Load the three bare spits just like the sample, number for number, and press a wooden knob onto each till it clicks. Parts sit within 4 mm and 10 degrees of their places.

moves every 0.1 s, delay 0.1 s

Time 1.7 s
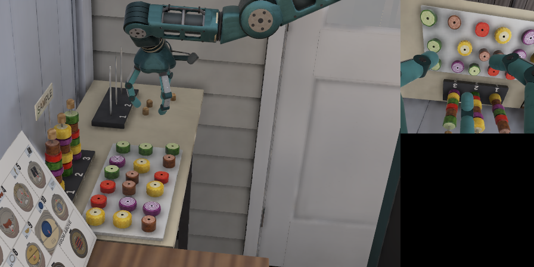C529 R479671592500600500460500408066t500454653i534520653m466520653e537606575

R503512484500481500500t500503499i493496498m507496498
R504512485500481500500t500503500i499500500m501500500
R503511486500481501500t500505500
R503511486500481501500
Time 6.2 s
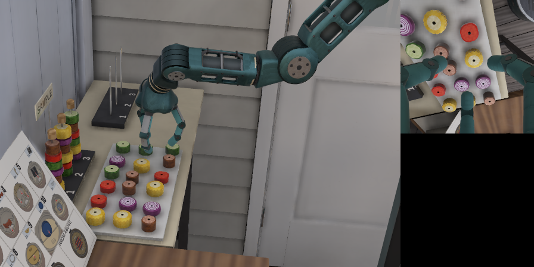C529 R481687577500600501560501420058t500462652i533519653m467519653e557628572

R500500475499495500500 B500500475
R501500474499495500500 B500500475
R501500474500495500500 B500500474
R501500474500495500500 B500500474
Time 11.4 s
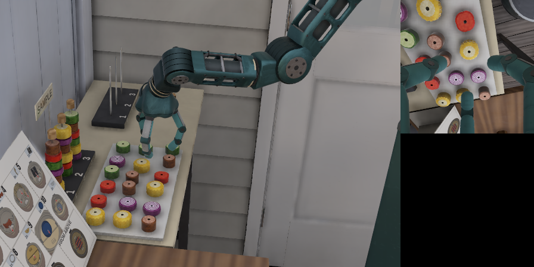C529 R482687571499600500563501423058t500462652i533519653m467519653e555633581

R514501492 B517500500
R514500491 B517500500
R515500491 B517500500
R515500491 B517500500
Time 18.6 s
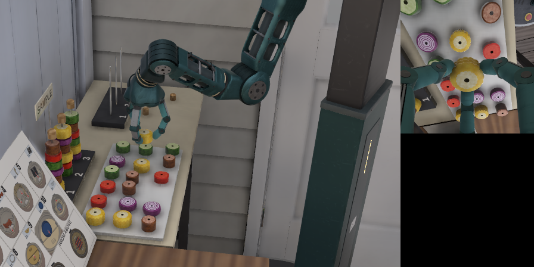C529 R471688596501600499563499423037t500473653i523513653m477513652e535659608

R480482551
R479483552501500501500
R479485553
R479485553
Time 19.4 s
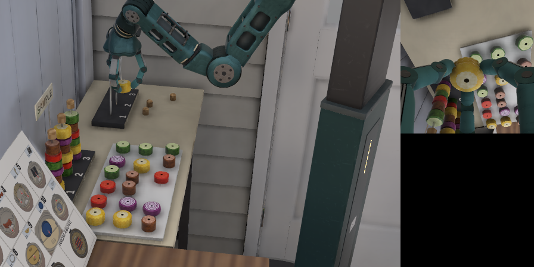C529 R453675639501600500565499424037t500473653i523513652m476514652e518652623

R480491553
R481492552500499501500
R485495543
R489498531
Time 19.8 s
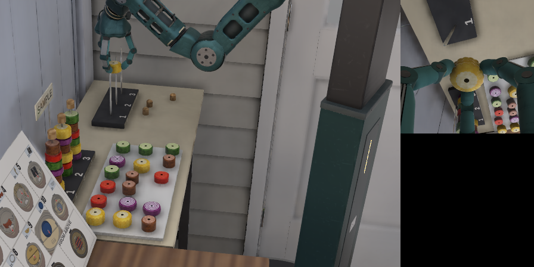C529 R444671661501600499565499424037t500473653i523513652m476514652e510646634

R494499515
R498499504
Rt500506498i495496498m506495498
Ri495496498m506495498
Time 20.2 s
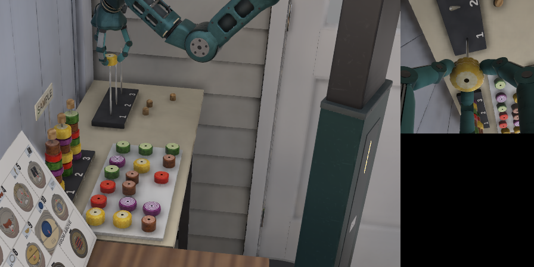C529 R442671667500600500565499424037t500473653i523513652m476514652e509644636

R501501500i495495498m506495498
R501503499i495495498m506495498
R501506499i495495498m506495498
R501508499i495495498m506495498
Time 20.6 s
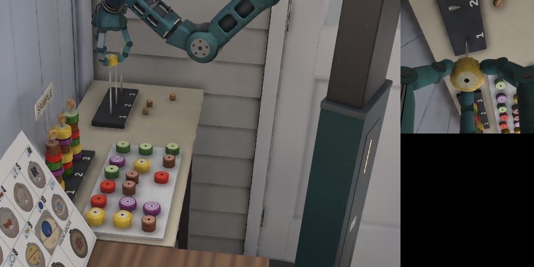C529 R442672666500600500565500424038t500473652i523514652m476514653e510645635

R501508499i495495498m506495498
R500505499i495495498m506495497
R500502500i495495498m506495497
Ri495495498m505495497
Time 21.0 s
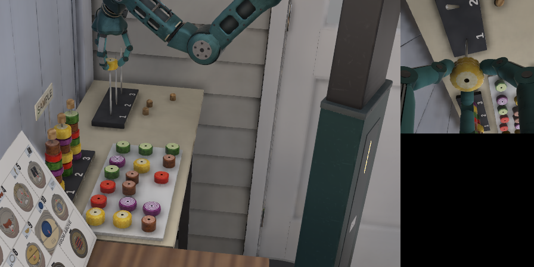C529 R442675666500600500565500424037t500473652i523514652m477514653e510646635

Ri495495498m505495498
R500501500t500505498i495495498m505495498
R500509500i496496498m504496498
R500518500t500504498i497496499m504496498
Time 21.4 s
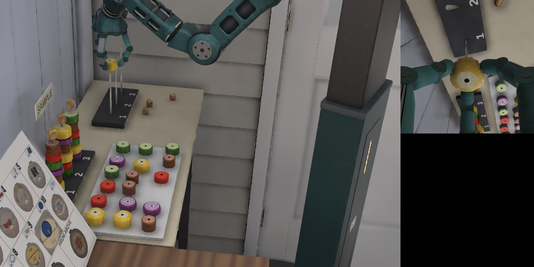C529 R442676666500600500565500424038t500473652i523514652m476514652e511646635

R501525500500500503500i497497499m503496499
R501528500499500506500i497497499m503496499
R503529500498500511500i497497499m503497499
R503527501497500516500i497497499m503497499
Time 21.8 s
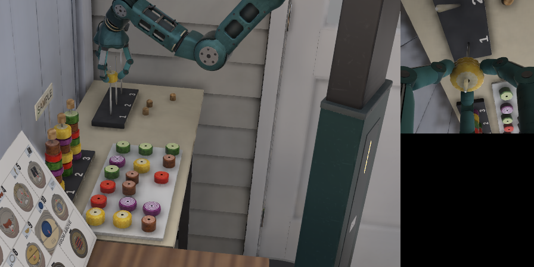C529 R442687666492600498565504424038t500473652i524514652m476514653e518651634

R504526501497500519500t500503499i497497499m503497499
R504526500497500520500i498497499m503497499
R504526500497501519500i498497499m503496499
R504527500497501518500i498497500m503497499
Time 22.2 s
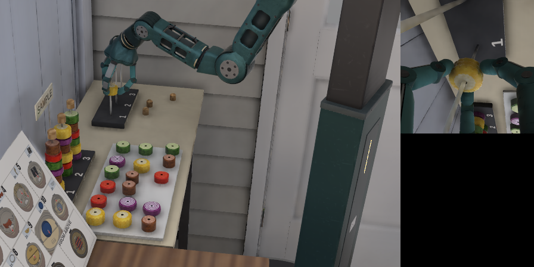C529 R443698666466594493562517424039t500471652i523513652m476514653e533658631

R503530500498500512500i499497500m502497499
R502531500i498497500m502497499
R500527500i499497499m502496498
R500520500i499497499m502496499
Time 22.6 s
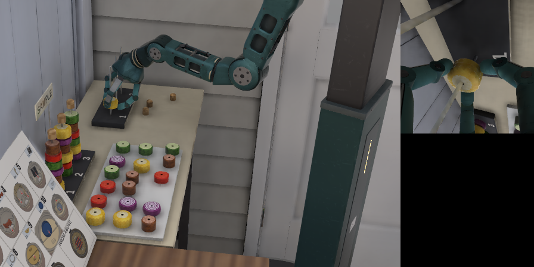C529 R443710666456590492560522423039t500471652i524514653m476514653e539660629

R500510500i499497499m502496499
Ri499497499m502497499
Ri498497500m502496499
R500501500i498497500m502496499
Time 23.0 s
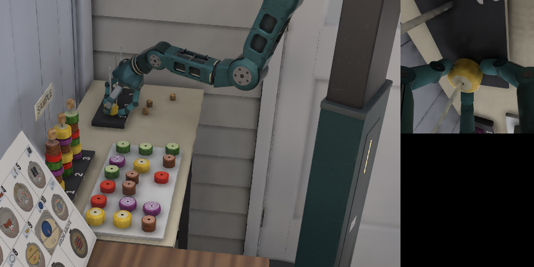C529 R443712666456590492560522423040t500470653i524514653m476514652e539660629

Rt500504499i499498500m501497499
R501500500t500501500i500499500m500499500
Rt500499500i500500499m499500500
Rt500499500i501501500m499501500
R501499501t500498500i502501500m498501500
R501497501t500498500i503502500m498501500
R501494501t500495500i506503500m494503500
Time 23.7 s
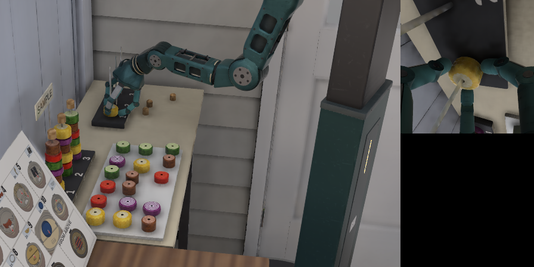C529 R444712667456590492560522423044t500468653i526515652m474515653e539660629

R502484501
R502472502t500498500
R500457501501501497500i502501500
R499446501501501493500
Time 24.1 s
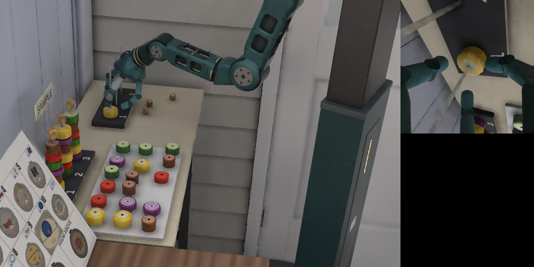C529 R445701667457590492560522423054t500464653i530518652m469518653e539660629

R497441500501502490500
R498442498501502489500
R502447491502503489500
R507456482501503489500
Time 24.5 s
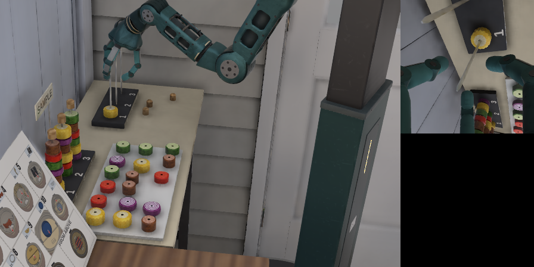C529 R445678666470595496560516422055t500464653i531518652m469518653e527656632

R515478470501503488500
R520501460501503488500
R523521455501503488500
R522529456501504488500
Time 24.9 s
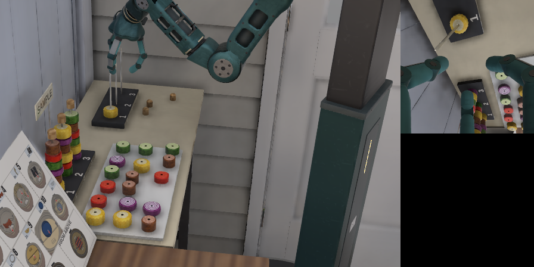C529 R453676651486599499558508419055t500464653i531518652m469518653e526656626

R521535459500504488500
R520537461500503489500
R520539462500503493500
R521539462500503497500
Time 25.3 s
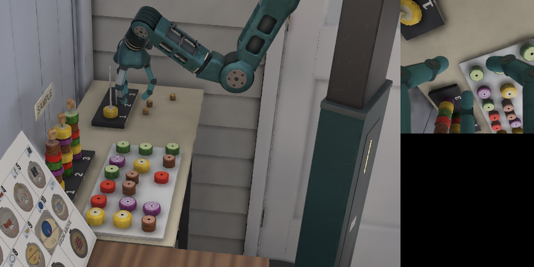C529 R462691635500600500554500416055t500464653i531518652m469518653e533659619

R521540463500503500500
R520539465
R516532472499502500500
R511523480
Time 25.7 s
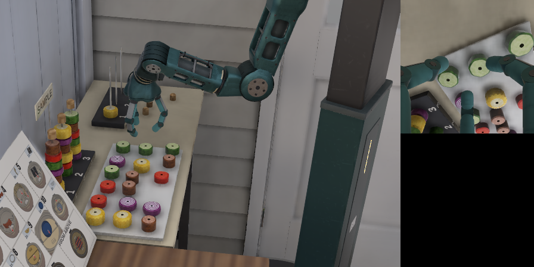C529 R471706621500600501551500414055t500464653i531518652m469518653e543662616

R505513490
R502505496
hold
hold
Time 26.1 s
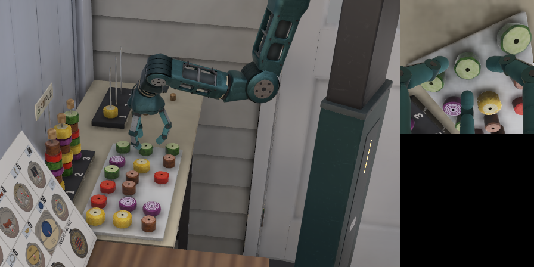C529 R472710618500600500551500414055t500464653i531518652m469518653e545662616

R500508500t500504500i498499500m503498500
R500516500t500506500i496498500m505497500
R500518501t500506500
R500514501t500506500i496498500m505497500
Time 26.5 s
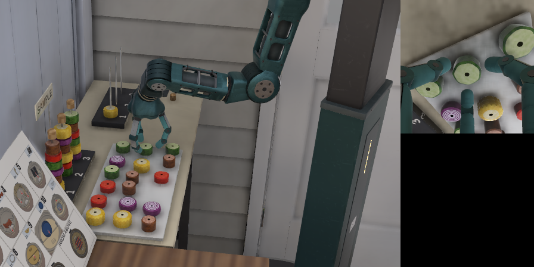C529 R472715618501600500551500414046t500470653i528516652m473516653e545662616

R500508500t500506500i496498500m505497500
Rt500506500i496498500m505497500
Rt500506500i496498500m505497500
Rt500501499i496498500m501500499
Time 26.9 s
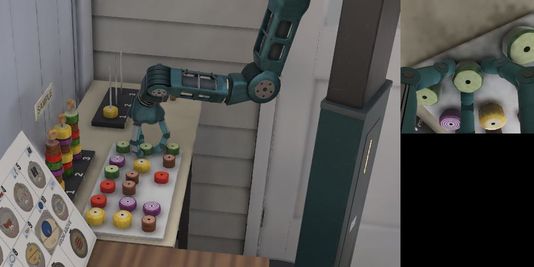C529 R472717618500600500551500414036t500476653i524514652m477513653e546662616

Ri496498500
Rt500505498i497498499m506497498
R500497500t500507498i496498498m508496498
R500487500
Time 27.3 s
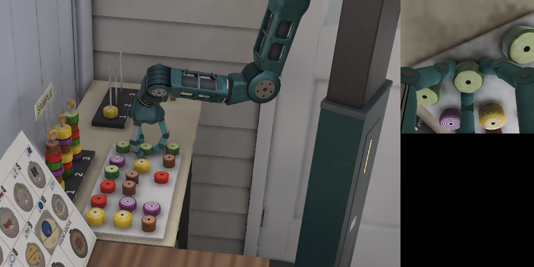C529 R472716618500600500551500414034t500477653i523513653m477513653e546662616

R499474502
R496461508
R493453517
R490454527
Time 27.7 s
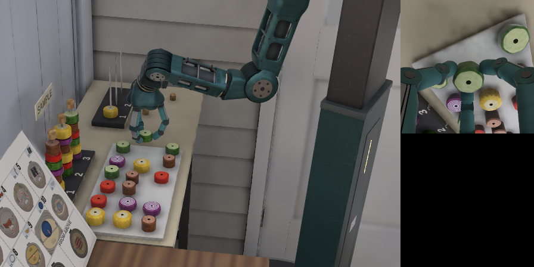C529 R471702621500600500551500414033t500477653i523513652m478513653e542662616

R486460536t500506498i495497498m508495497
R483466543i494497498
R482469546501501500500t500507498
R482472547t500505499i496498499m506496498
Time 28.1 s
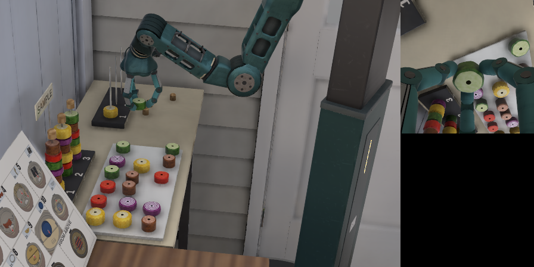C529 R464686638500600500551500414033t500477653i523513652m478513653e531659620

R482475548
R481477549i496498498
R480479549t500505498
R480481550
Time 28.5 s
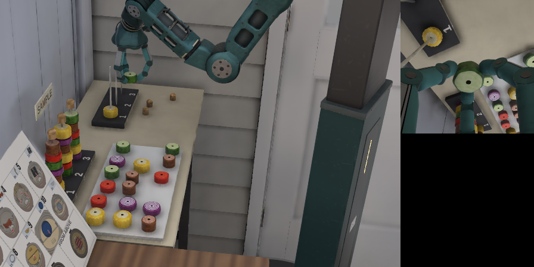C529 R456677658500600500550500414033t500477653i523513652m478513653e519653629

R480483551
R480486552i495498499m507495497
R481490550500501501500t500506497i494497498m508495496
R485498540m509494496
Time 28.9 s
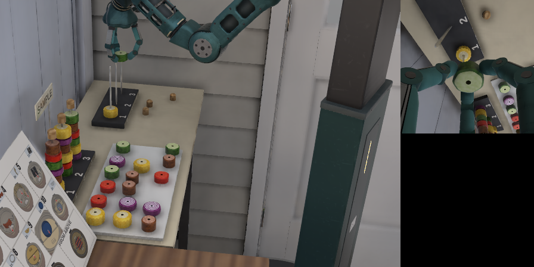C529 R447671679501600500550499413033t500477653i523513652m478513653e509643641

R489504528i494497498m508495497
R494505513i494497498m508495497
Ri494497498m508495497
R500500499t500505499i496498499m506496498
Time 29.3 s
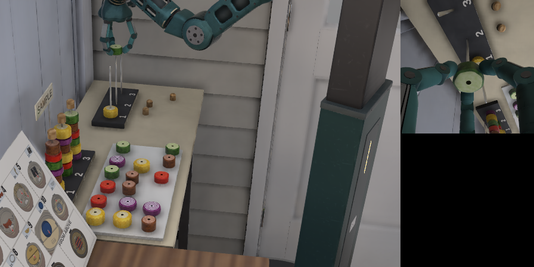C529 R444672687500600500550500413033t500477652i523513652m478513653e507640645

Ri496498499m506496498
R500501500t500504499i496499499m506496498
R500505501i496499499m505496498
R501509501i496499499m505496498
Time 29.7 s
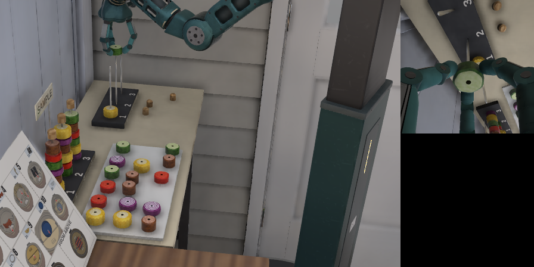C529 R444673687500600500550500413033t500477653i523513652m478513653e507640645

R501513501i496499499m505496498
R500515500i496499499m505496498
R500521500500500501500
R500528500500500503500
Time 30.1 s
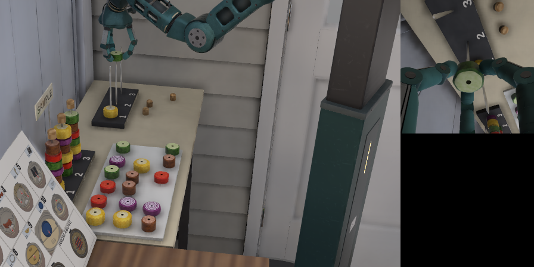C529 R444679687499600500550500413033t500477653i523513652m478513653e509642644

R502531500500500509500
R503529500501500516500
R504527500501500520500
R504527500501500521500
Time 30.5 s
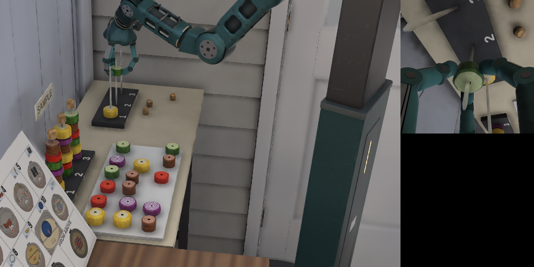C529 R444692687481598500549510413033t500477653i523513652m477513653e521651641

R504528500500500521500
R504529500500500519500
R504531500500500513500
R502533500i497500499m507495497
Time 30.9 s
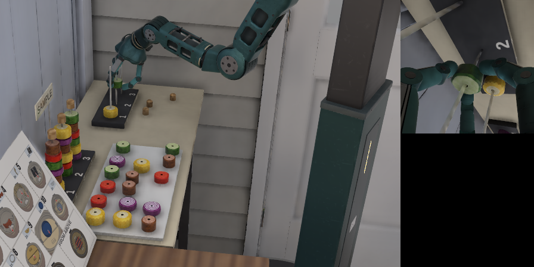C529 R445703687456590500545522413034t500477653i522513652m476514653e533657636

R501529500i497500499m507495497
R501522500i497500499m507495497
R501512500i497500499m507495497
Ri497500499m507495497
